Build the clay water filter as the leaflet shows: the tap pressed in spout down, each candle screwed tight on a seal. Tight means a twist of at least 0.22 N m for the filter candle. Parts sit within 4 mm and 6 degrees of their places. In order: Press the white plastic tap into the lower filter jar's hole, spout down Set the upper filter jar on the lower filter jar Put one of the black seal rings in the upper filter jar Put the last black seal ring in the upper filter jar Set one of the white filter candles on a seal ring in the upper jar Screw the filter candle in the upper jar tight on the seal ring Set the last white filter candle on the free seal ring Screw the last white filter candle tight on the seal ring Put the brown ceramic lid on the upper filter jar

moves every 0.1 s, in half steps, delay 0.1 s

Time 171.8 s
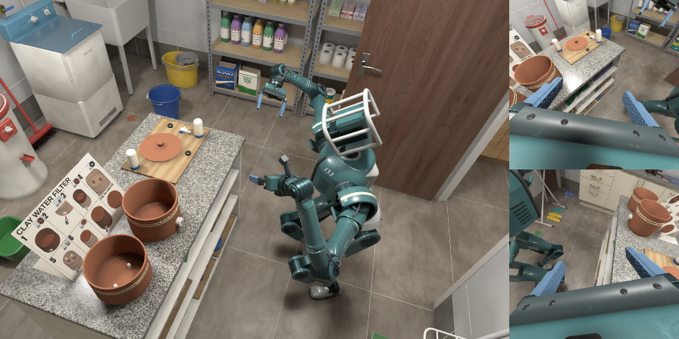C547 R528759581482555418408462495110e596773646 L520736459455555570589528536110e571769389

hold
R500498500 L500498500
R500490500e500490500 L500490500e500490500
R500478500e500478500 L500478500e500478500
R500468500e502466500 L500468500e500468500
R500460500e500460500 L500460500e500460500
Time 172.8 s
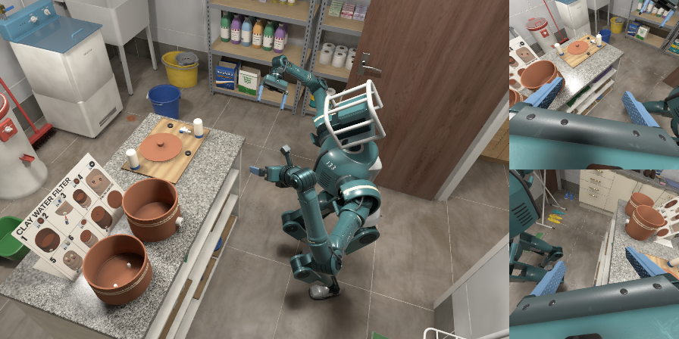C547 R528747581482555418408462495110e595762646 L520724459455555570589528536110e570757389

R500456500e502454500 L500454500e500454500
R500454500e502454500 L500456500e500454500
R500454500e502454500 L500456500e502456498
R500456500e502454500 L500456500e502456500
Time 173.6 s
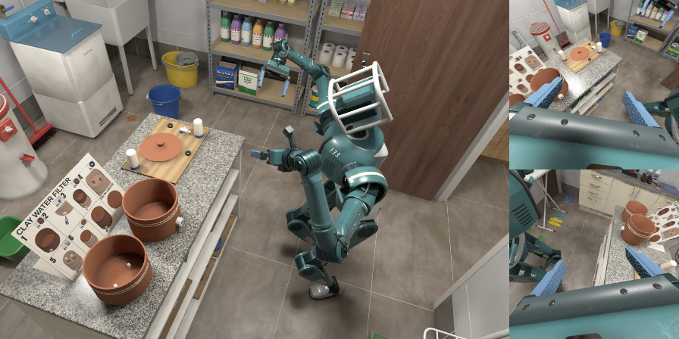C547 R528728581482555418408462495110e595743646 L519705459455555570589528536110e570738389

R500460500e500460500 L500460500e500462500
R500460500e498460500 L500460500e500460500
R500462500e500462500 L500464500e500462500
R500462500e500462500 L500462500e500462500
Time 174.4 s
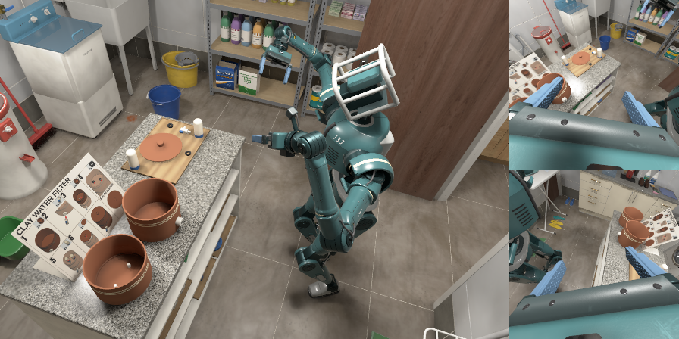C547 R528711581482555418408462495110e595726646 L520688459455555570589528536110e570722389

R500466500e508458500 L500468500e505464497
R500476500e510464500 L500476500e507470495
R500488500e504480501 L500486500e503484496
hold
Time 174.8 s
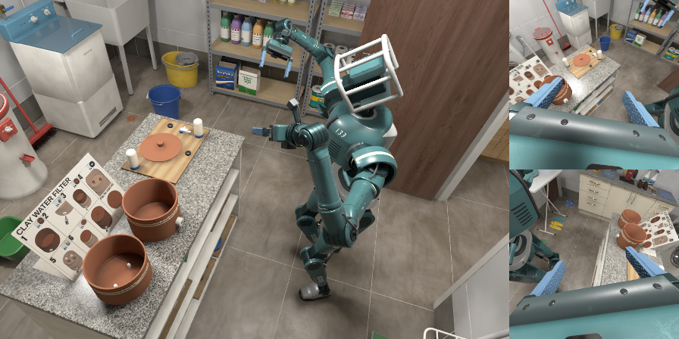C547 R528705581482555418408462495110e596718646 L520681459454555570589528536110e571714389

R500498500
hold
hold
hold
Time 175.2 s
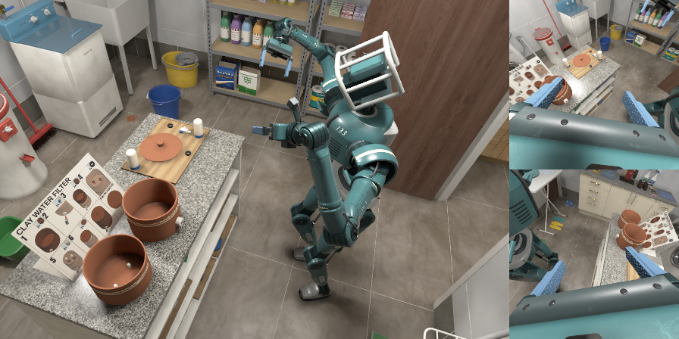C547 R528704581482555418408462495110e596717646 L519681459454555570589528536110e571714389

B500500499
B502501495
B504501488
B506502481
B507503475
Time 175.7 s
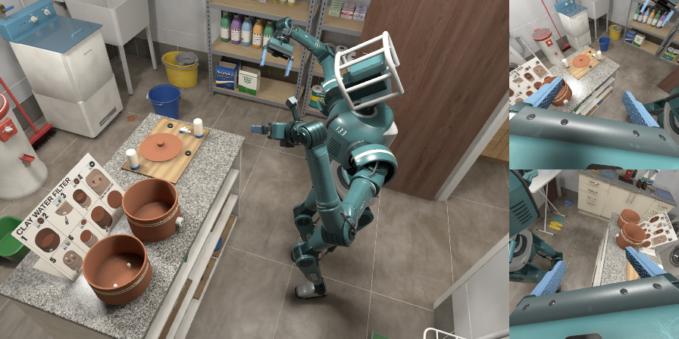C547 R528704582480555419408462497110e597717646 L518681460456555571590528534110e568713389

B509503469
B512504463
B514504456
B515505451
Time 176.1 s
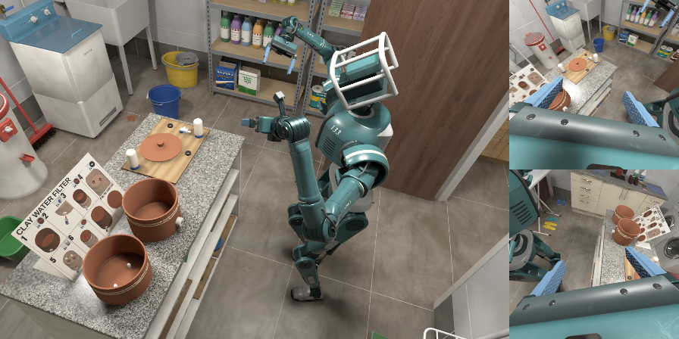C547 R531704588473555421408462505110e606717645 L510681467462555574592528526110e554713392

B517505445
B519506441
B520506436
B521506432
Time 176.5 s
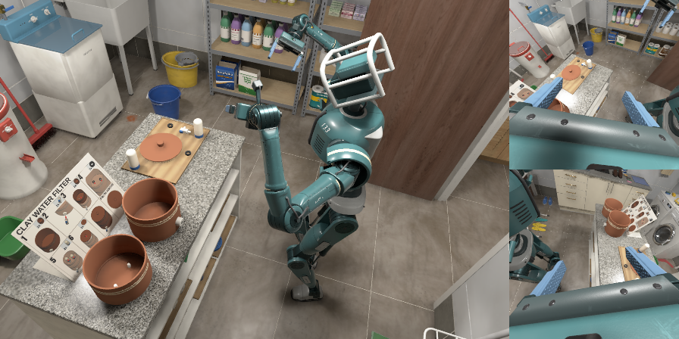C547 R537704598461555426410462520110e620717642 L497681482475555580595528511110e528713401

R500500500 B522506427
B524507424
B525507422
B525507419
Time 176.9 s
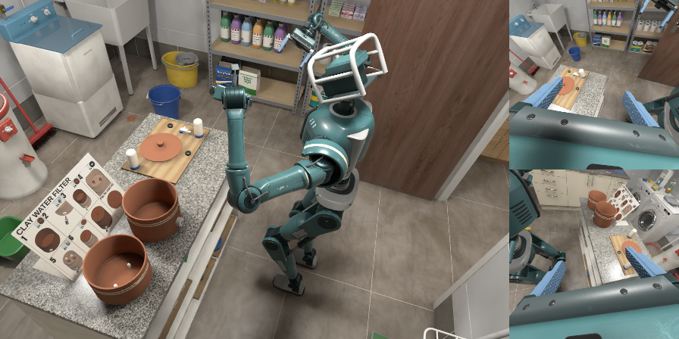C547 R548704610446555436416462539110e639717635 L484681505492555583595528490110e497713419

B525507417
B526508415
B527508415
B527508414
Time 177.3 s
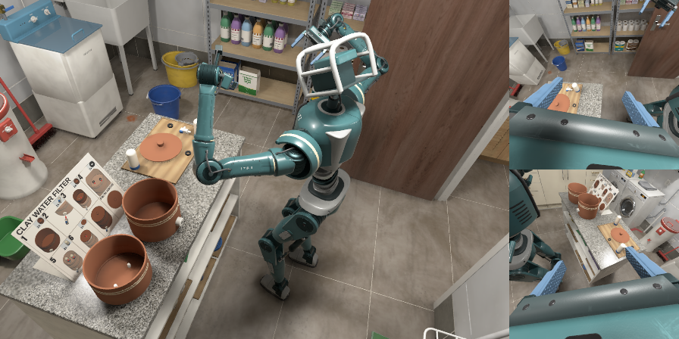C547 R563704619432555452428462558110e657717622 L475681534513555582590528467110e467713447

B527507414
B527507415
B526507417
B525508418
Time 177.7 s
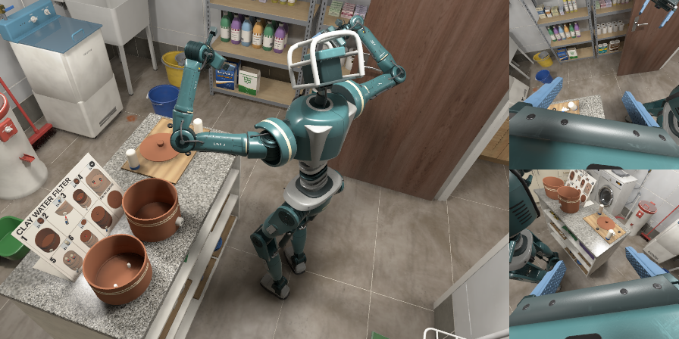C547 R580704626422555471445462575110e672717604 L474681565534555576579528445110e443713484

B525508420
B524507422
B523506425
B522506429
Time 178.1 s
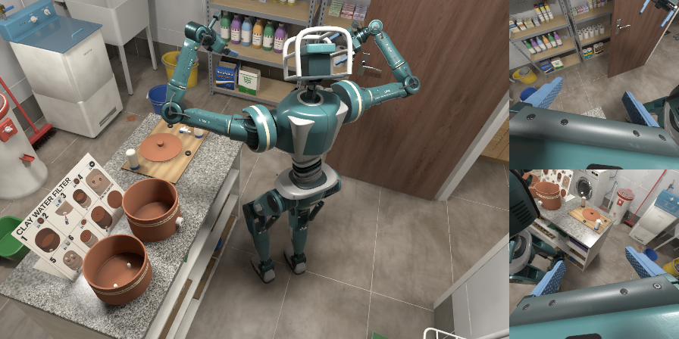C547 R598704627417555490465462585110e682717584 L480681594551555566563528428110e431713522

B521506433
B520506438
B518506443
B516505448
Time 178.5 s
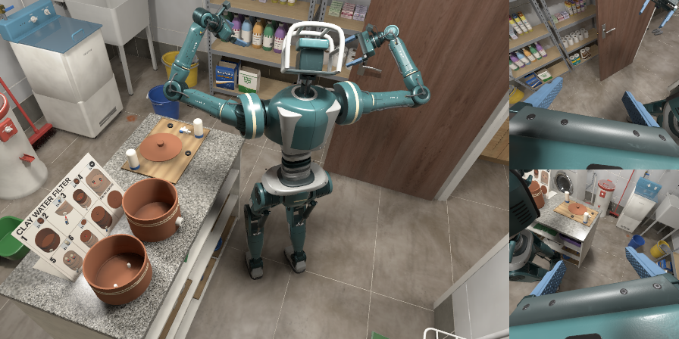C547 R613704625417555507483462591110e686717566 L490681617563555554547528417110e428713556

B514505453
B513504458
B511504464
B509503471
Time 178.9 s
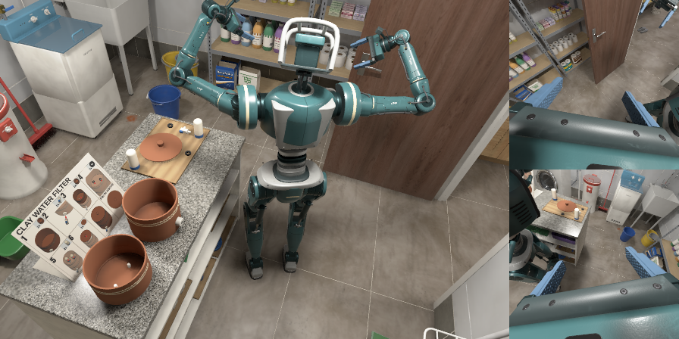C547 R623704622419555519496462592110e687717553 L500681631570555545535528411110e430713580

B507502478
B505502484
B503501490
hold
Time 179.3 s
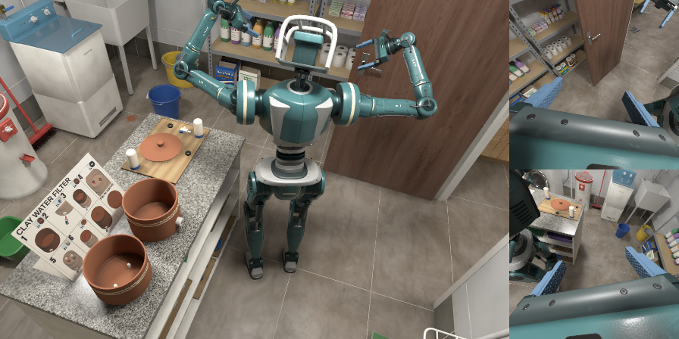C547 R627704620420555525503462592110e686717546 L506681638573555540528528408110e432713592

hold
L490512498500502502460
L478530495499504506460
L462552494498506510460
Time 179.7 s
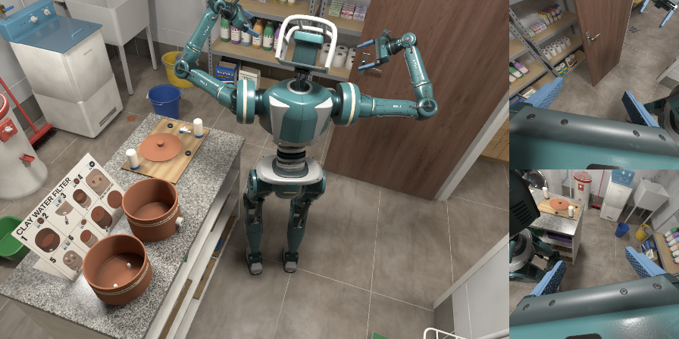C547 R628704620420555525503462592110e686717546 L506682638574556539527528408106e432714593

L449570491495508513464
L439582489495508515500
L435586488495510515500
L435588488495510515500
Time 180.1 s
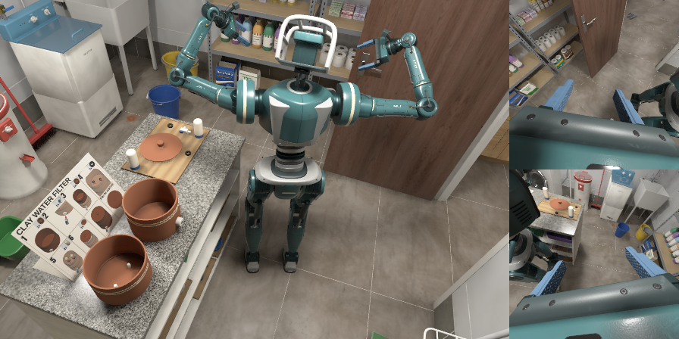C547 R628704620420555525503462592110e686717546 L496696636570563534520528406070e426720584

L435588488494510517500
L435588488494510517500
L435588488496510518500
L435588488496510518500
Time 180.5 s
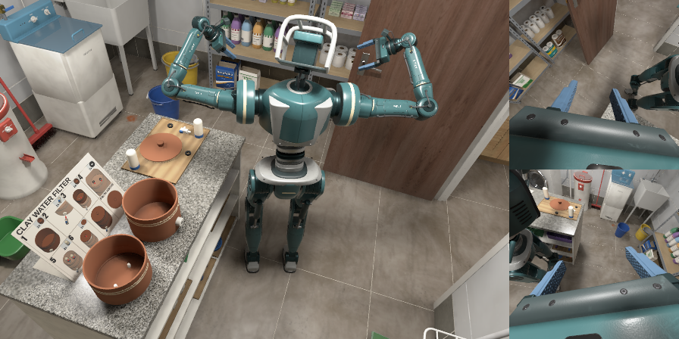C547 R628704620420555525503462592110e686717546 L482715634564572526510526404061e420725570

L435586488494510517500
L435586488494510517500
L433588490494510517500
L433588490496510518500
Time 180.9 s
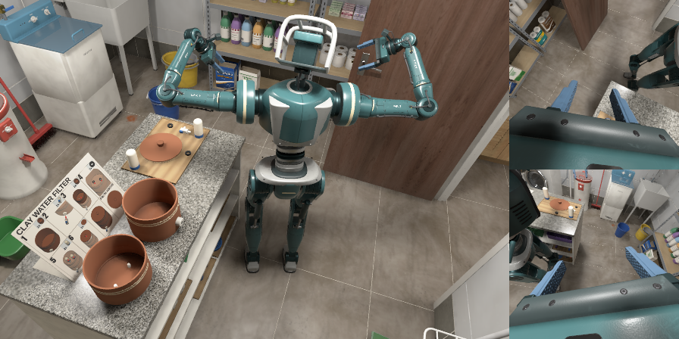C547 R628704620420555525503462592110e686717546 L468734631557580519499523403061e418723557

L433588488496510518500
L433586488494510517500
L435586490494508517500
L435586490496508518500
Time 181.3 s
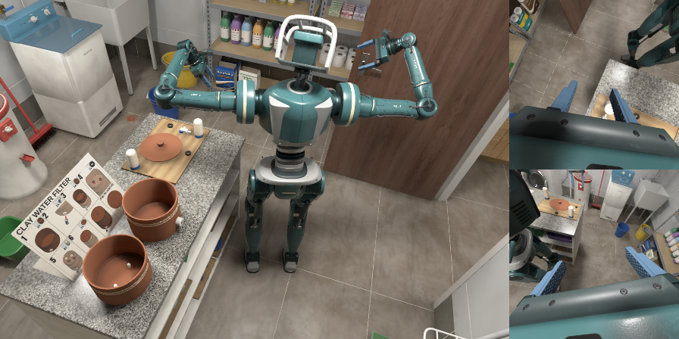C547 R628704620420555525503462592110e686717546 L454752629547587512489519402061e417720550

L433588488496510518500
L433586488494510517500
L433586490494510517500
L433586490496510518500
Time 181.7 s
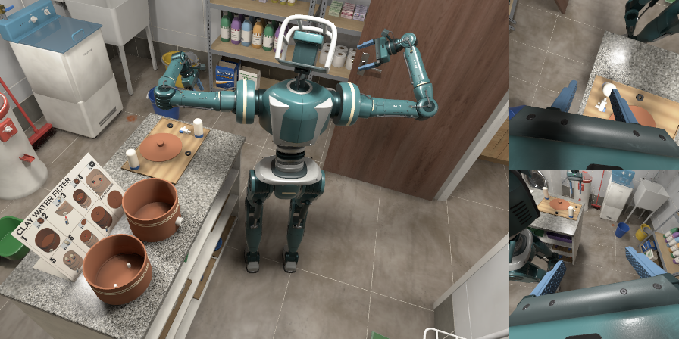C547 R628704620420555525503462592110e686717546 L439771626537593505480514403061e417719548

L433586490496510518500
L435586488496510518500
L435586490497508516500
L437586491497508516500
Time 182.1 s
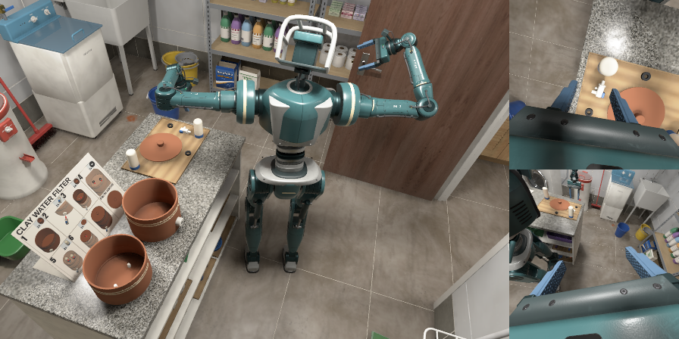C547 R628704620420555525503462592110e686717546 L425790624526597500471507404061e417723551

L443584490497508516500
L457582491497506514500
L471576494498504510500
L484558497499504506500
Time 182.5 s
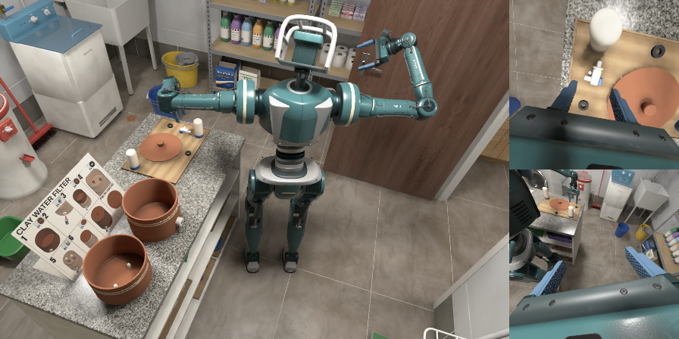C547 R628704620420555525503462592110e686717546 L413808622515599496466502406061e418730554

L494538499e503514515
L498518500
hold
hold
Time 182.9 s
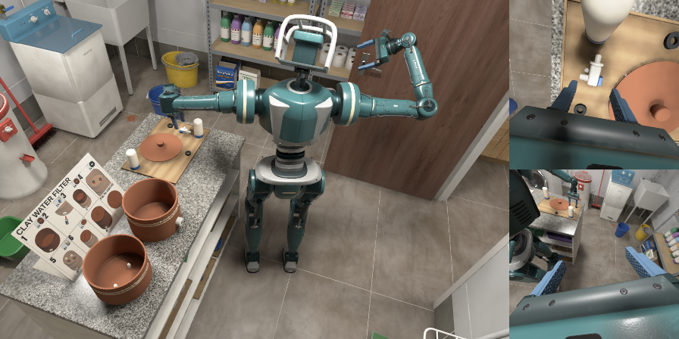C547 R628704620420555525503462592110e686717546 L411817621513599495464500407061e419733557

hold
hold
hold
L502500502
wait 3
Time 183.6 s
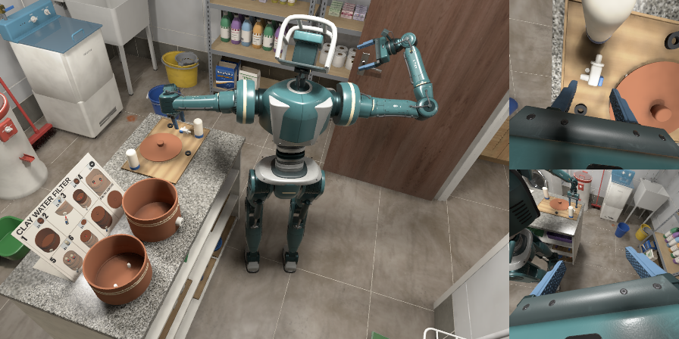C547 R628704620420555525503462592110e686717546 L411817622513599495464500407061e419734557

L504506501
L510514502
L514526501
L514534501
L510536500498500500500
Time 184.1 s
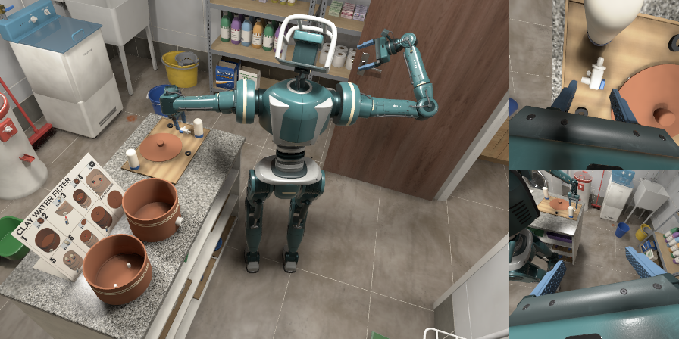C547 R628704620420555525503462592110e686717546 L413820622513599495464500407061e419735557

L506534501
L502526500
L502516500
L500506500
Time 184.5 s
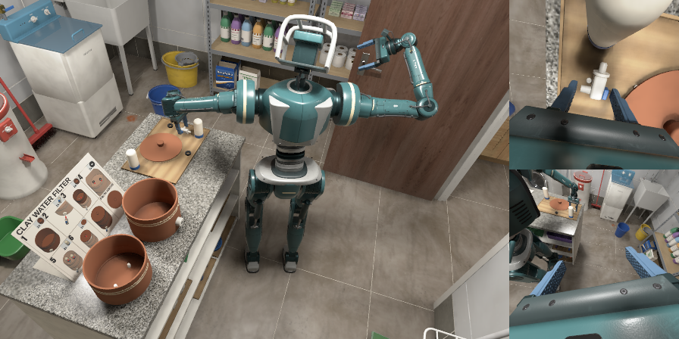C547 R628704620420555525503462592110e686717546 L414827622513599494464500407061e420739559

hold
L500500500500500500475
hold
hold
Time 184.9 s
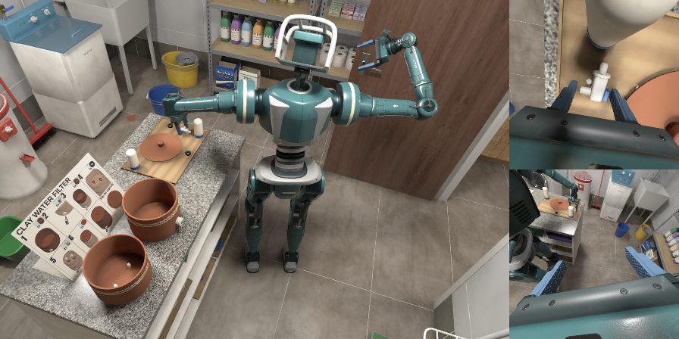C547 R628704620420555525503462592110e686717546 L414828622513599494464500407057e420740560

L500500500
hold
hold
L498488500
L498474500
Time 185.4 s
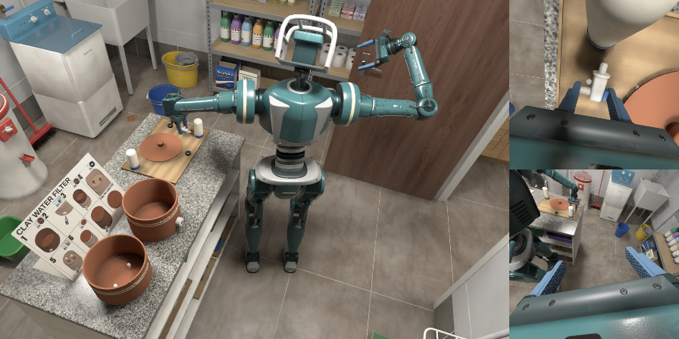C547 R628704620420555525503462592110e686717546 L414828622513599494464500407047e420740560

L497452504
L497438505498498500500
L492426509495496497500
L491424512491492494500
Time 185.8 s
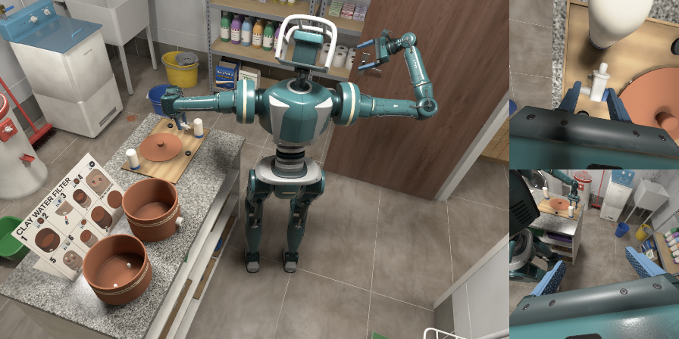C547 R628704620420555525503462592110e686717546 L414819623513599494465499406047e419735558

L493420515485488493500
L501420513479486492500
L516418503479484492500
L530418494479484492500
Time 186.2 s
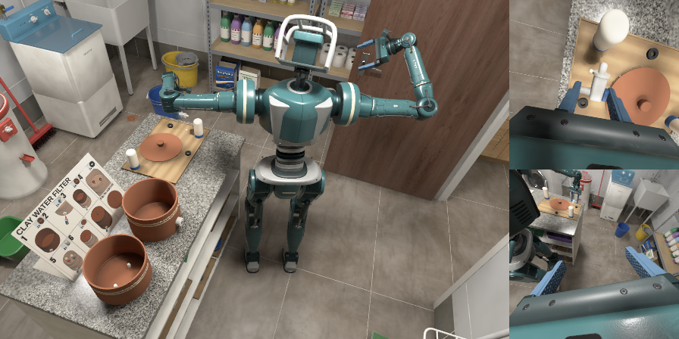C547 R628704620420555525503462592110e686717546 L413802625519597486472492404047e419734562

L546422487481486492500
L558430486482488490500
L566442485483488492500
L570452490485488493500
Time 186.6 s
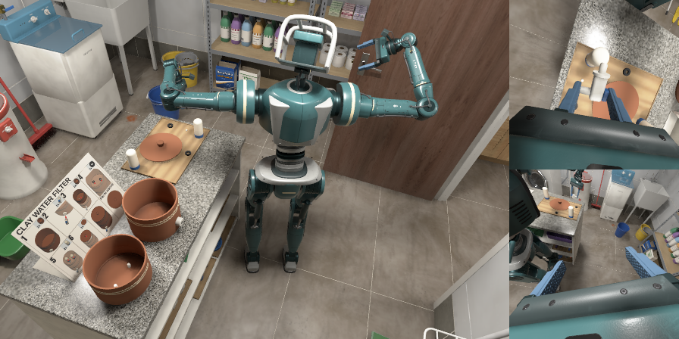C547 R628704620420555525503462592110e686717546 L422785623527593475482480404047e419732563

L557468494487490493500
L540480496491494494500
L521490498
hold
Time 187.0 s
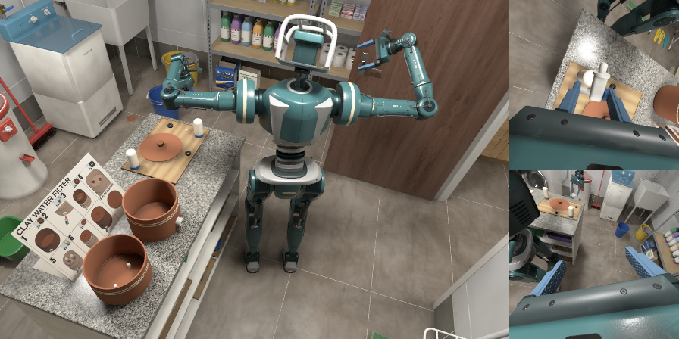C547 R628704620420555525503462592110e686717546 L434777622533589469487472405047e420731564

hold
hold
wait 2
B497502507
B492505521
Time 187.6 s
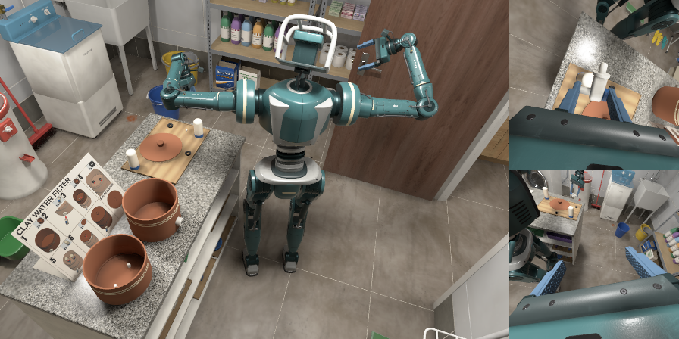C547 R628704620420555525503462592110e686717546 L434777622534589469487471405047e420732564

B485509536
B480512549
B475515560
B472516568
